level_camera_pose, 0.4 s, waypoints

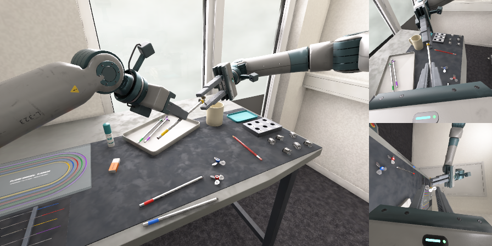R 54 210 561, -64 21 -74, -31 -95 0, 35. L -15 220 482, 54 61 59, 75 -3 -66, 7. Camera 409, -1 46 89, 100 3 0
R514553390436521426469405500035 L496555370554561559575497434007

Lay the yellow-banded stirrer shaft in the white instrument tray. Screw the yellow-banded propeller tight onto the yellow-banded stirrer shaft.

R513553390436521426423472558029 L496555370554561559575497434000
